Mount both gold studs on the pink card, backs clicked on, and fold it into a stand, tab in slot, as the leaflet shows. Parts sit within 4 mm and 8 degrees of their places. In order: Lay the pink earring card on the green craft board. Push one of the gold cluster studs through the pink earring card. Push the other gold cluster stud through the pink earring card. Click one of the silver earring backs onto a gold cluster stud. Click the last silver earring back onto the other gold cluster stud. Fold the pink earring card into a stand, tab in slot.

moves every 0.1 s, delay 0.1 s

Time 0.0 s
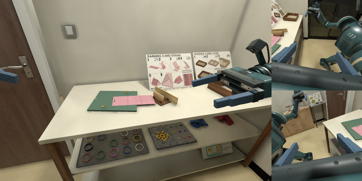C526 R547538323405531502502500600110e616577275 L436524297594533508505510401110e369564248

hold
B503502500
B511506499
B522513498
B533519498
B541524497
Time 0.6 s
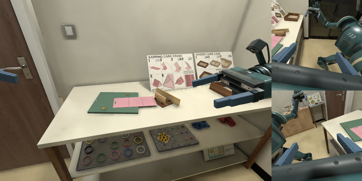C526 R542540324405531502502500600110e611580276 L430526297594533508505510401110e364567248

B548527496
B552530496
B554532496
B554531496
B552530496
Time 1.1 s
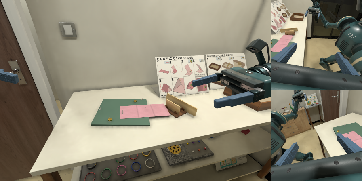C526 R542538327405531502502500600110e611577279 L430524301594533508505510401110e364565252

B547527497
B540523497
B531518498
B522512498
B511506499
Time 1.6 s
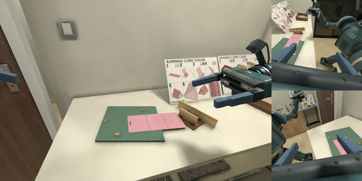C526 R545538323405531501502500600110e614577276 L434524297594533508505510401110e368564247

hold
hold
hold
hold
hold
R500500500500500500460 L501501501500500500460
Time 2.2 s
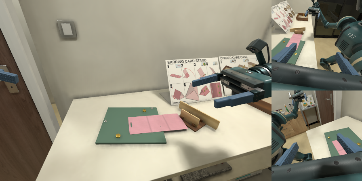C526 R544537327405531502502500600110e613577279 L432523300594533508505510401110e366564251

R501502502498502501460 L505504505499498502460
R501505504494506503460 L512508512498496504460
R503510506490510506460 L523515522496492507460
R504514509486514508460 L532522531494489509460
R505516511483517509460 L538525537492486511460
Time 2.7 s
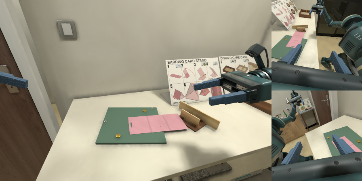C526 R545540328404527507510509599083e615579275 L438527306591539513511507401078e366560251

R506517512482518510467 L540527540492485511467
R506518512483518510500 L540527540493485512500
R506518512483518510500 L540527539492485512500
R506518512482518509500 L540527539492485512500
R507519512482518509500 L540528539493485512500
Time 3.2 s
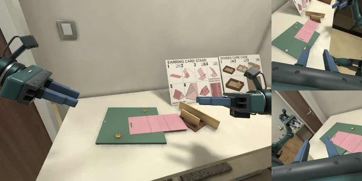C526 R548550335408515536539547579041e619585256 L462544328573562528538496408036e378557280

R507519512482518510500 L539528539493485512500
R507519512482518510500e504500479 L539528538493485512500
R507519511482518510500e505496481 L537532536493486511500
R507520511482518510500e509489483 L535536534493486511500
R507521511482518510500 L533539532493487511500
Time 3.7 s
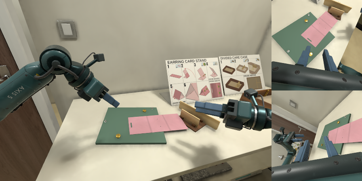C526 R552560341420515559548574546041e621585247 L481558347551579533560495420036e396554299

R508522511482518510500 L532541531494488510500
R508521511482518510500 L530541529495488509500
R507521510482517510500e504490500 L528537526495489509500
R508522509482517510500e495509504 L521527519496492507500
R509522509482518510500 L513517512498495504500
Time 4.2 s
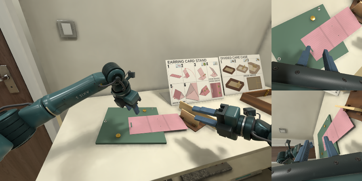C526 R556573347442526577539592498041e626577243 L499581364526591531577499436036e424553311

R508521509482518509500 L506508506
R508519508484517508500
R506515506488513506500 L500501500
R503509504493508504500
R501505502496503502500
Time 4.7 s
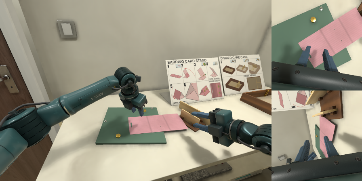C526 R560582351460541582520591464041e619588248 L501584366524592531579500439036e427554311

hold
R501500500500500500500
hold
R500501500 L500501500
R500506502 L501507501
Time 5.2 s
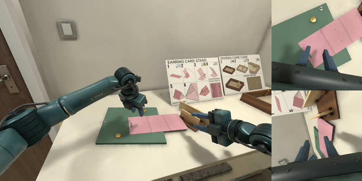C526 R560583352461542582518591462041e619588248 L501585366524592531579500439036e427554311

R500513504 L502515501
R500522508 L504526501
R499529511 L505533501
R500528511e493510500 L504529502
R499521509e495506501 L502521501500501500500
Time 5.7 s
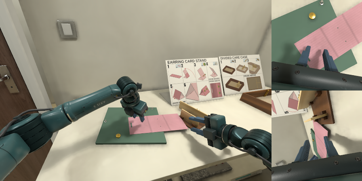C526 R560594356461542582518591462041e616593248 L503597367523592530579500439036e428560311

R498511508 L501512500
R496505508 L500506500
R496502508
R496500509
R496499509
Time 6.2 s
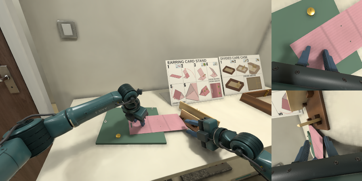C526 R559599360461542582518591462041e613596252 L503600367524592530579500438036e428562310

R496499509
R497500509
R497499508
R497499506
R498500504
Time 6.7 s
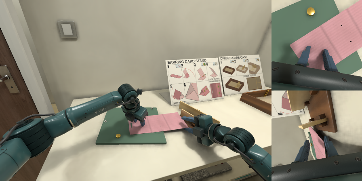C526 R556598365461542582518591462041e610597256 L503600367524592530579500438036e428562310

hold
hold
hold
R500499500500500500460 L500505500500500501504
R500497499 L500504500
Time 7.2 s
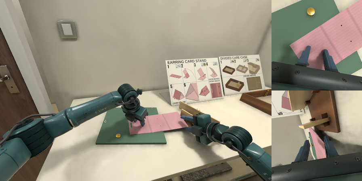C526 R556598365461542582518591462039e610597257 L503600367524592531579500438036e428562310

R500496499 L500502500
R500496499 L501499499
R500495499 L501493499
R499495499 L501486499500500500500
R496494498 L504487497
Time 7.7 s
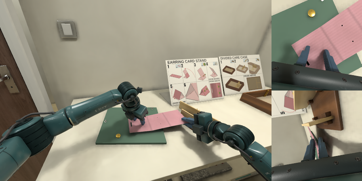C526 R556595365461541582519591463008e610597257 L503597367524592531579500438039e428561311

R493491498 L507490493
R486482497499499500500 L513482486
R479476495499496500500e499494517 L516473481499501499500
R479474493502490500500 L510466481496503496500
R481475488505484499500 L504465480493507493500
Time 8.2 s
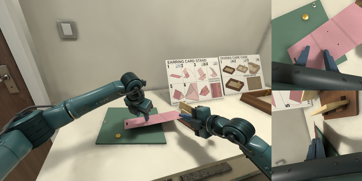C526 R549584362455539580521592467001e611594261 L508584360527592528578497437040e429554312

R481479485508479499500 L496466478489511489500
R481482483510476499500 L490466476485514485500
R483483482510475499500 L486466476484516483500
R484483481510475499500 L485466476484516483500
R483483481511475499500 L485465476483517482500e493506498
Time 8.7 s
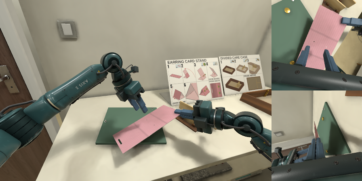C526 R539574353425529559532594494001e617586261 L502565348554584495554462425040e421554310

R483483481511475499500 L485464476483517482500e498507499
R483483480511474499500 L484464475483517483500e499505499
R484483479511474499500 L484465475483516483500e494497499
R484484479511475499500 L491474476486514486500e496499499
R485484479511475499500 L499483478490510489500
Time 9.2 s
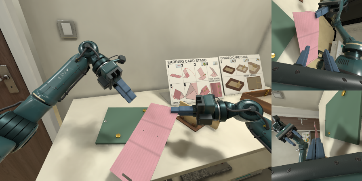C526 R530564342405522522528591529001e610589271 L495546335569557455514429431040e419555309

R486485480510475499500 L506495482494506494500
R486485480510475499500 L508503488497503498500
R486486479511475499500 L506503495499501499500
R487486479511475499500
R489486481510476498500 L500501500
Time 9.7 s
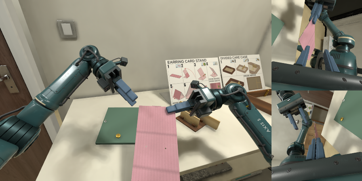C526 R522556331405524480509582556001e601586286 L497545329569550448506425435040e419559309

R490487483509478498500
R493491487506484499500 L500500500
R496495492504490500500
R498498496502495500500
hold
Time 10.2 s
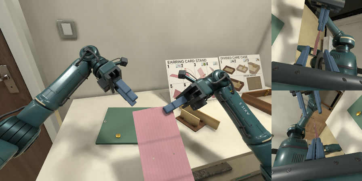C526 R519552325414529458494576565001e594582295 L497545329569550448506425435040e419559309

hold
hold
L502501499
L505503497
L510506493500501501500
L513508491
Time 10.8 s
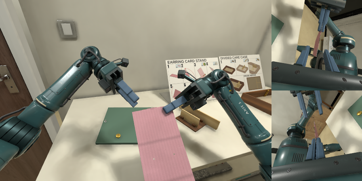C526 R519552325414529458494576565001e594582295 L499546328569550448506425435040e420559309

L513509490
L512509490
L512508491
L511508492
L508507494
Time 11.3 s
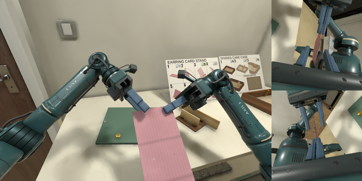C526 R519552325414529459494576565001e594582295 L506551322568551448506425435040e422564309

L505504497
hold
L501500499
hold
hold
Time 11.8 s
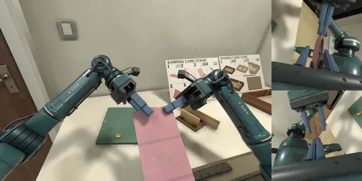C526 R519552325414529459494576565001e594582295 L508552321568551448506425435040e422564309

L499500500500500500460
hold
L500500500
hold
hold
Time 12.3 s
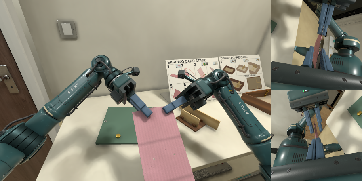C526 R519552325414529459494576565001e594582295 L508552321568551448506425435010e422564308

hold
hold
hold
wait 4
R500499499500499501535
hold
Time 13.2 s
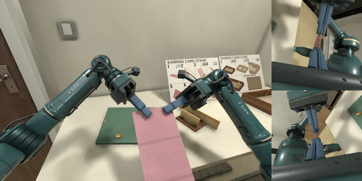C526 R519552325414529459495575565001e594582295 L508552321568550447506424435001e422564308

hold
R500500500500500500500
hold
hold
hold
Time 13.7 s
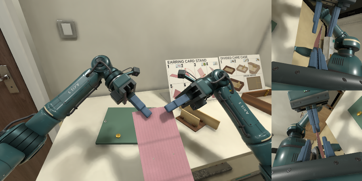C526 R519552325414529459494575566036e594582295 L508552321568551448506425435001e422564308

hold
R501499501
R504498502
R509497504
R515495507
R519496512500501498500 L497500503500498500500
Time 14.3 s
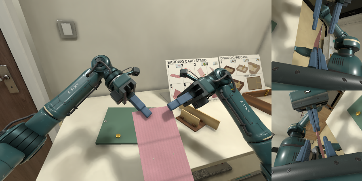C526 R522550326414529459494575565036e595580295 L508552321568551448506425435001e422564308

R520500517501503496500 L492500508500494500500
R518508524504507492500 L483500518499488500500
R516518532506511486500 L474499529499480500500
R514524538508514483500 L466500536499475501500
R513527541509515481500 L462500539499473501500
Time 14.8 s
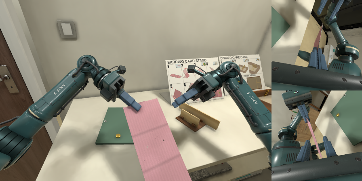C526 R531555339415545472514570570036e598575296 L499552331579551465521424439001e414565306

R508528542508516481500 L461500540499472500500
R499528542508516481500 L460499541499472500500
R489529541508515482500 L459499541499472501500
R480529540508513483500 L459500541499472501500
R476529539507513484500 L458500541499472501500
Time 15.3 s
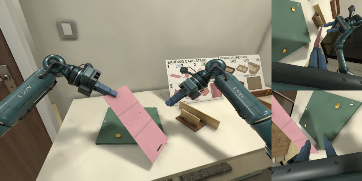C526 R532571361433574502555548569036e596568300 L477552353585552508550423460001e397564297

R474529539507514484500 L457500541499471500500
R474529539508513484500 L457499540499471500500
R474528539508513484500 L456500540499472501500
R475527538507513485500e461495515 L456500539499472501500
R476526536507512486500e458496513 L456499539499472501500
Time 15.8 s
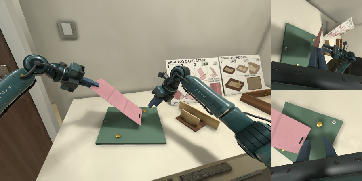C526 R518588385465589528582515555036e577564311 L451552378566553553564423497001e387560290

R480521529506510488500 L456499538500472501500
R486514520505507492500 L457500536500473501500
R492507511503504496500 L464500529499477501500
R496504504501502498500 L476499520499484501500
L488500511500491501500
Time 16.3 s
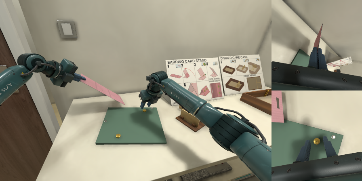C526 R512595394480591537589500546036e565561314 L431552394539555574560424525001e387556291

L495500504
hold
hold
L501500500
hold
hold
L501500500
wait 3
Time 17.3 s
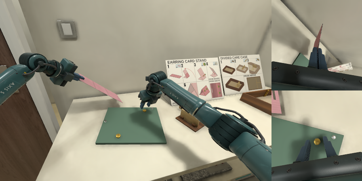C526 R512595394481591537589500546036e564561314 L429552396534555576559425528001e388555292

R499502500
R499504500
R499508500
R499511499
R499512499
R499510500
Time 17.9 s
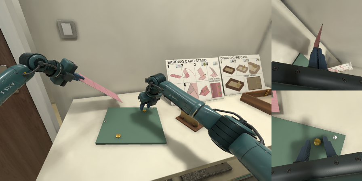C526 R511598394481591537589500546036e564563314 L429552396534555576559425528001e388555292

R500507500
R500504500
R500502500
hold
hold
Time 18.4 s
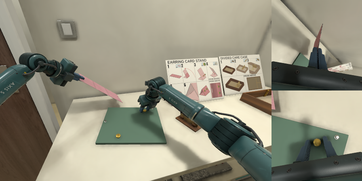C526 R511602394481591537589500546036e564565313 L429552396534555576559425528001e388555292

R500500500500500500496
hold
R500500500500500500496
hold
R500500500500500501496
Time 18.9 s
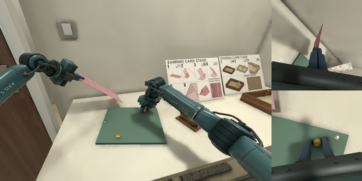C526 R511602394481591537589500546028e564565313 L429552396534555576559425528001e388555292

hold
R500500500500500500496
hold
R500500500500500500496
hold
